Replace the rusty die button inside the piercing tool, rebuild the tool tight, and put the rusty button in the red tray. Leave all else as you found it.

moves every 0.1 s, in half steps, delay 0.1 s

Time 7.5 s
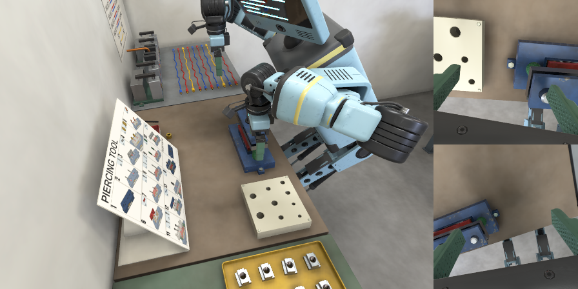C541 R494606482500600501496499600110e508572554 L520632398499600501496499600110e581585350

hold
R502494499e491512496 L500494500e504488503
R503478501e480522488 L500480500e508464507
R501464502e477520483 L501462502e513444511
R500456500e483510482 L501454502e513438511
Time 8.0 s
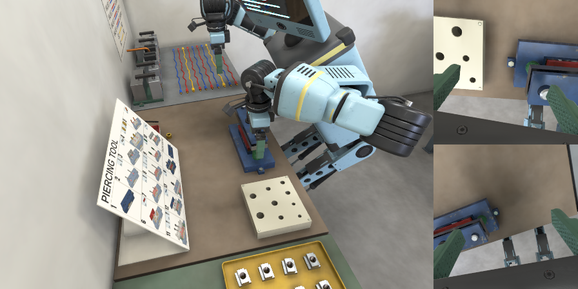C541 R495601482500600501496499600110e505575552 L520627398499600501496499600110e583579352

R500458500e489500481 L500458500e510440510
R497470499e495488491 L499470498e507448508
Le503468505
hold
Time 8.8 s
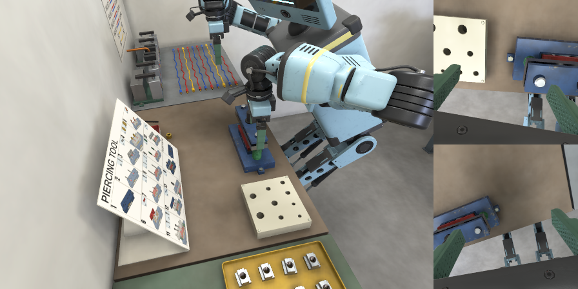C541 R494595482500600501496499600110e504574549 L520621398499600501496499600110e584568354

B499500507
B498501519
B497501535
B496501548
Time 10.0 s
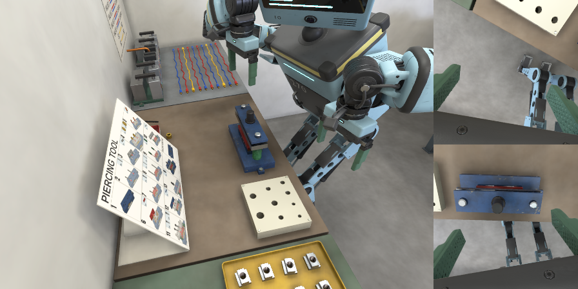C541 R515595436500600501453499588110e494573501 L575621371499600500453499588110e652568359

B497501532
B498500518
hold
hold
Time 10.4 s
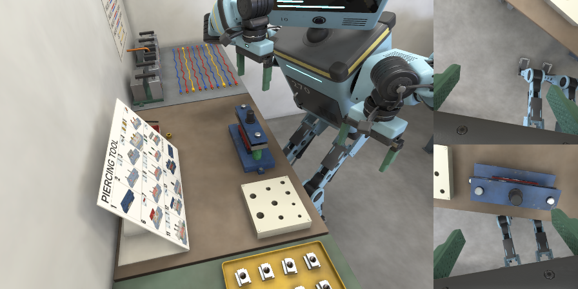C541 R520595430499600501448499585110e495573494 L584621370499600500447499585110e661568363

hold
hold
hold
hold
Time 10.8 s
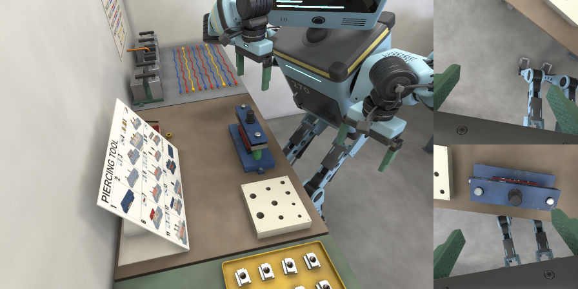C541 R520595430500600501448499585110e495573494 L584621370499600500447499585110e661568363

hold
R500508509501512497467e494494515
R499516519502528492500e486488533
R498524529502542487500e482478554
R497532536502554483500e479474566
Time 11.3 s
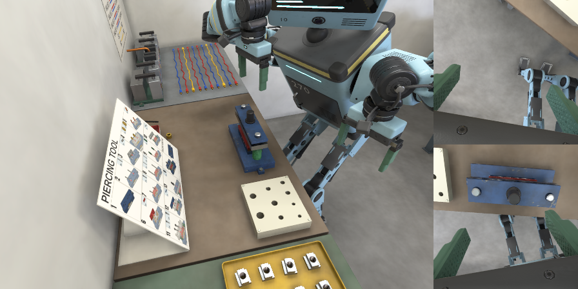C541 R520597433503600501460500592081e492571500 L584621370499600500447499585110e661568363

R496534539503560480500e475490566
R496532539503560480500e471508564
R496534539501560481500
R495536537498560480500
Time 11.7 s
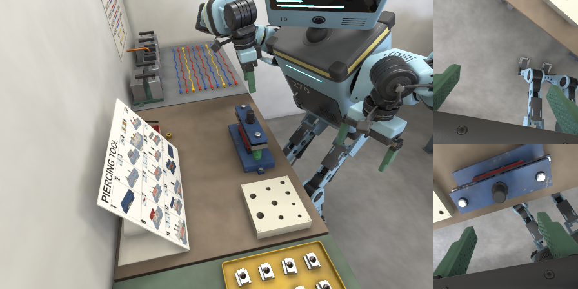C541 R519605441517599498503501600077e486571514 L584621370499600500447499585110e661568363

R494534535497560481500e470534569
R494534535493558483500
R493534533491558484500
R493534533491560484500
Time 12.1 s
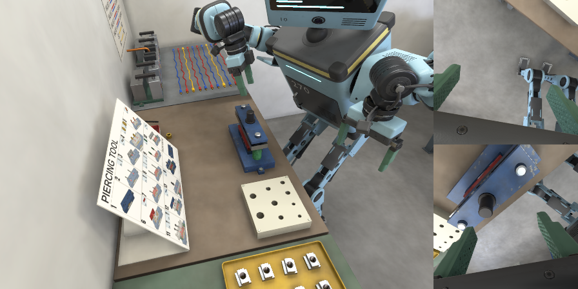C541 R518612449526595485546502589077e481578531 L583621370499600500447499585110e661568363

R492532534490560485500
R491532533488558486500
R488534532487558489500
R488534532485560490500e512518587
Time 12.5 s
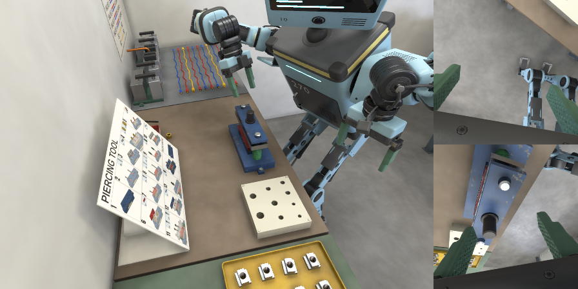C541 R517620456525590465580501560077e480584550 L584621370499600500447499585110e661568363

R488538532485558490500e517514584
R490542531486552492500e517518573
R493546520491534496500e509524545
R496544509496518497500
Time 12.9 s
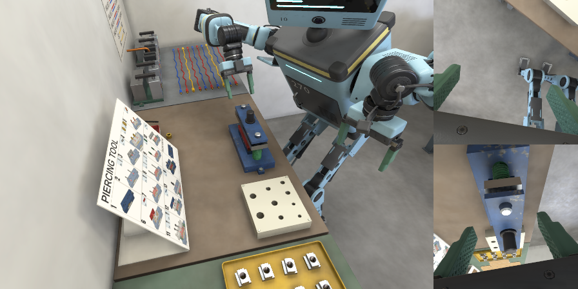C541 R514628463512584448597500524077e483588565 L584621370499600500447499585110e661568363

R497526504499506498500
hold
R500502500
hold
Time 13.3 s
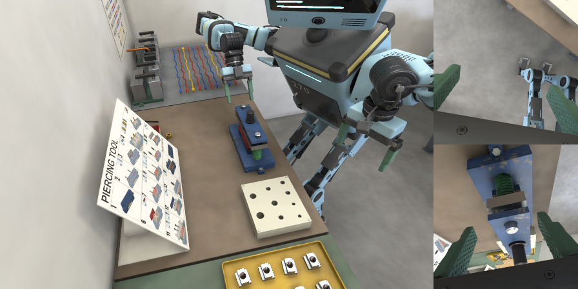C541 R514633464511584446598500519077e483590566 L584621370499600500447499585110e661568363

hold
L499502498
L495502496500500504500
L489504492499500507500
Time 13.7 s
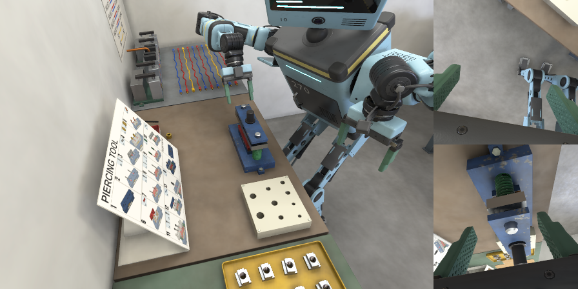C541 R514633464511584447598500519077e483590565 L583621370499600500447499585110e661569363

L483508489500500512500e505510497
L475510484498502517500e509516495
L471510480497502520500e510524492
L466512475496502523500e510530490
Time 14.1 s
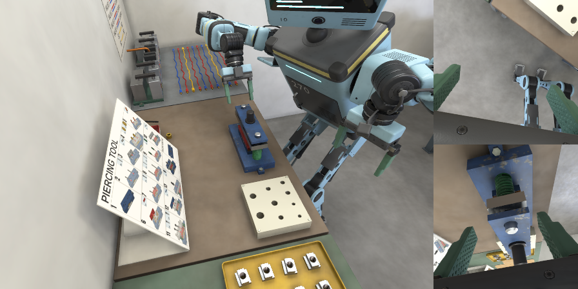C541 R514633464511584447598500519077e483590565 L579622367488599499448494585110e662572361

L459514472495502528500e510536490
L452512471495504532500e512540489
L447512470494506535500e509546488
L440508467493506538500e508552486
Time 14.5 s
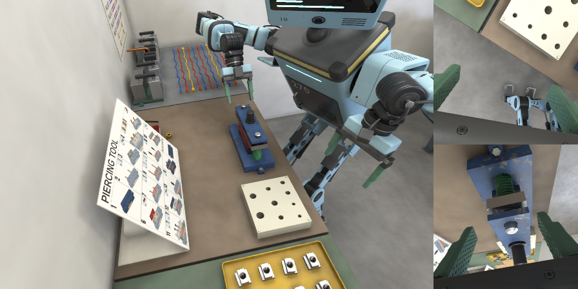C541 R514633463511584447598500519077e483590565 L570625361467595497453486587110e665580359

L437506469493506541500e507554487
R500498500 L432502471490508544500e504560486
L427496476487512546500e498568485
L421490482485514547500e493570483
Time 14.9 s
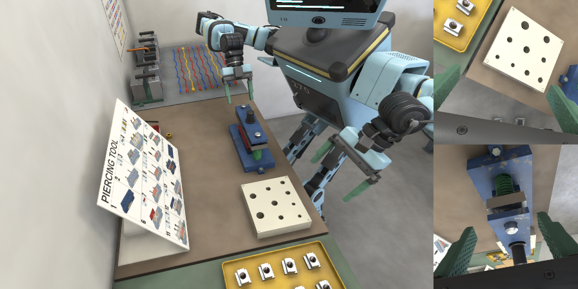C541 R514633464511584447598500519077e483590565 L556626354440580494463479591110e665593356

L420486487484514550500e487568484
L419480499483516553500e481566486
L417470511480520555500e474570487
L419464524475522555500e468570488
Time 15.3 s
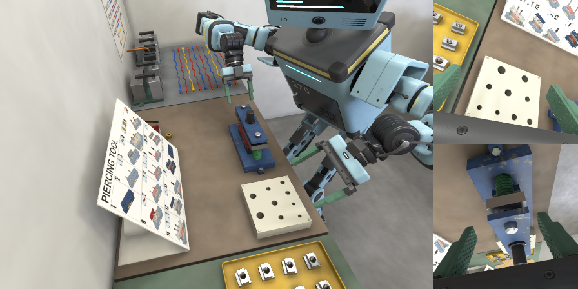C541 R514633464511584447598500519077e483590565 L539622353414551495483480597110e661609353

L429466532464526552500e463562491
L446480534446526539500e471546493
L462494530427522529500e477526495
L473504529418520520500e479514495
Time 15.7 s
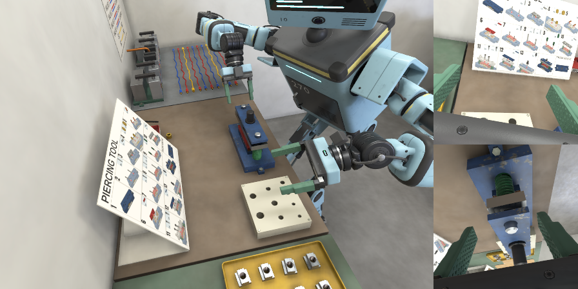C541 R514633463511584447598500519077e483590565 L524617361402518503506519598110e654619351

L477508533412520519500e482512496
L477508540410522520500e479510495
L475500550411524524500e474510494
L473472558416526535500e464510492
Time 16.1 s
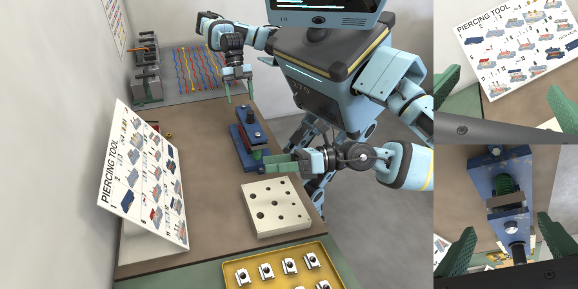C541 R514633464511584447598500519077e483590565 L520618369401507510512571569110e649622350

L470440569425530546500e456510490
L474422578432534551500
L481426586434538550500
L491440592433538548500
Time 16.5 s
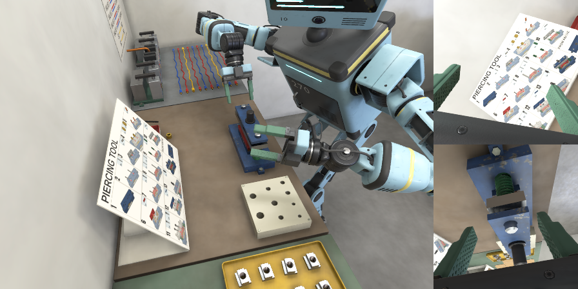C541 R514633463511584447598500519077e483590565 L515606385408485535492598520110e638623348

L499456594434538546500
L506474595433538544500
L511490590434538541500e442472493
L514506584434540538500e444466494
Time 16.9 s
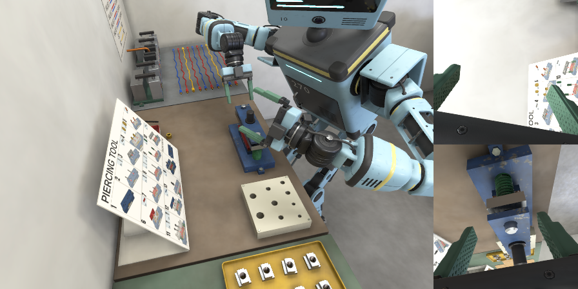C541 R514633464511584447598500519077e483590565 L515598405429483568458588479110e626619346

L518520574434538534500e446460498
L520532562435536531500e454460500
L519540547436536529500e455460502
L516544532438534525500e456458504
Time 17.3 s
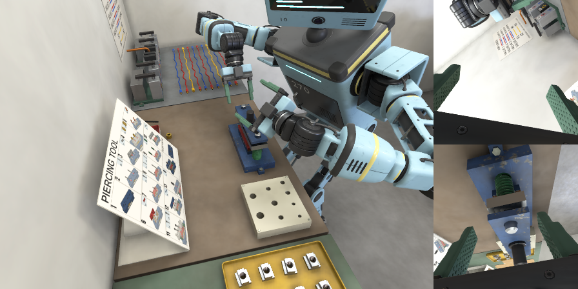C541 R514633464511584447598500519077e483590565 L519603419454506588429557459110e615610346

L513548520440532519500e463456504
L514548508442532518500e467450507
L511546496444530515500
L509542488448526510500
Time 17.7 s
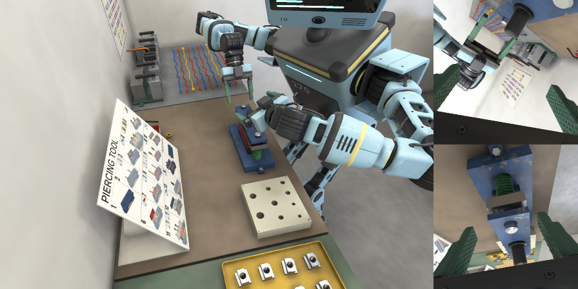C541 R514633464511584447598500519077e483589565 L522614422473540587412526461110e608601347

Re500504500 L507538480452522508500e477460508
L506532474456520508500e484458509
L504526470462518505500e482464510
L505520472465516503500e487466509
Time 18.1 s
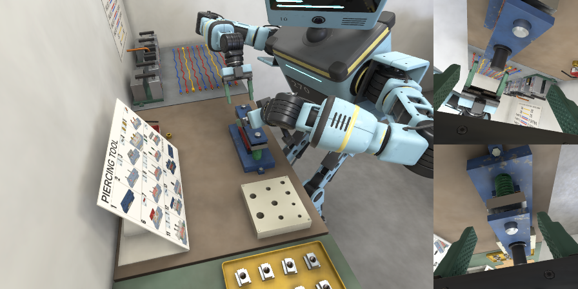C541 R514633464511584447598500519077e483589565 L524622417483566573405508470110e604593349

L503518473469514501500
L502512474473510501500
L502506478479508500500
L502506483484506500500
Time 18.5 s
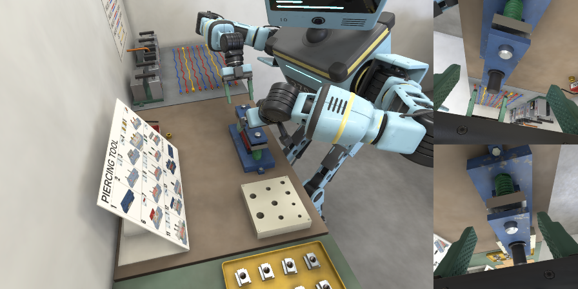C541 R514633464511584447598500519077e483590565 L524625411488580558402501479110e602588350

L500504488491504500500
L500502496496502500500
hold
L500500500
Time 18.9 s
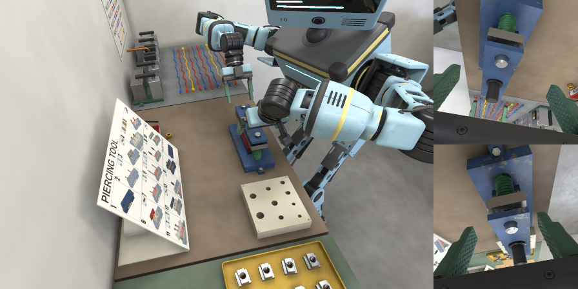C541 R514633463511584447598500519077e483590565 L524626409490584553402500481110e601587351

hold
hold
R503512494497502499500 L504524503499500498467e504502498
R508526486495502498500 L507550508e501510497
R511538478 L506568515500502496500
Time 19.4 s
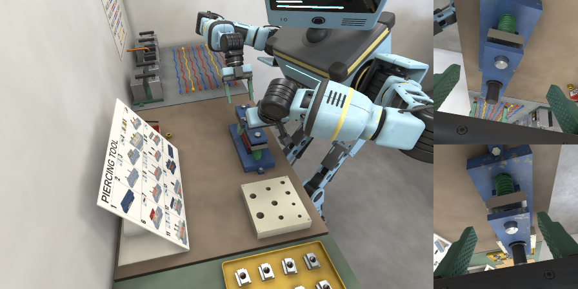C541 R515635463511583445598500518077e482591564 L525629409490584553402501481102e601588350

R509542475496500500500 L503574521
R505538477 L498564526
R504528482 L497544524
R503516489 L500524516
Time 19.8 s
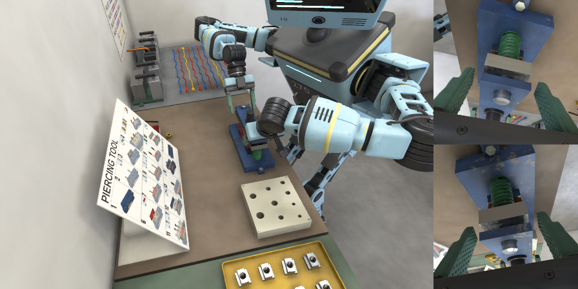C541 R516644457511582443598500518077e480595559 L525644414493584553402502482077e598593350

hold
L500500500
R500500500500500500460 L499500498500500500460
R500500500500500500460 L500500500500500500460
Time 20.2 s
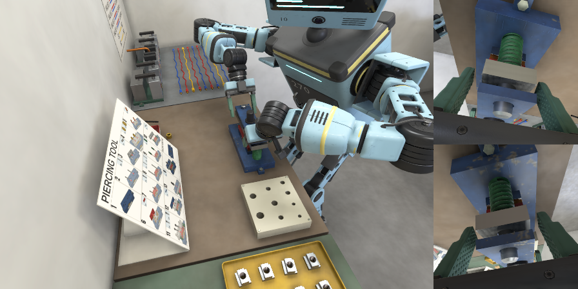C541 R517644457511582443598500518077e480595558 L525645415492584553402502482077e598594350

R500500500500500500460 L500500500500500500460
R500500500500500500460 L500500500500500500460
R500500500500500500490 L500500500500500500490
R500500500500500500490 L500500500500500500490
